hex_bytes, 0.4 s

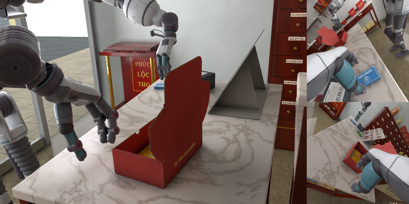R -151 320 596, 22 97 -14, 52 0 85, 60, tips 21 18 153, 30 98 155, 6 98 154. L 39 404 1424, 9 99 -6, 28 3 96, 87, tips 21 -4 153, 30 -111 155, 6 -112 154. Base. Camera 482, -2 36 93, 100 6 0

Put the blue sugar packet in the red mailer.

8008008008008008007F980080080080080080080080080082F8248D08197F07FE4D88017E08007F682C80080A836800800800800
